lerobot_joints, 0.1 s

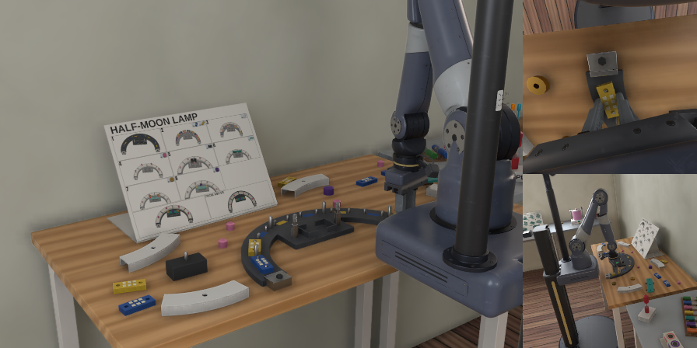R joints 13 39 130 -2 11 158, 291 -53 27, -1 0 -100, -20 98 0, 25. Torso joints 581. Base. Camera -697 984 612, 80 -51 -32, -55 -84 -1
{"j1.pos": 12.6, "j2.pos": 39.2, "j3.pos": 130.5, "j4.pos": -1.7, "j5.pos": 10.5, "j6.pos": 157.8, "grip.pos": 23, "t1.pos": 580.5, "forward.pos": 0.0, "left.pos": 0.0, "turn_left.pos": 0.0}

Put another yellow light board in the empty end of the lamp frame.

{"j1.pos": 12.5, "j2.pos": 39.3, "j3.pos": 130.4, "j4.pos": -1.8, "j5.pos": 10.6, "j6.pos": 158.0, "grip.pos": 32, "t1.pos": 580.4, "forward.pos": 0.2, "left.pos": -0.2, "turn_left.pos": 0.0}
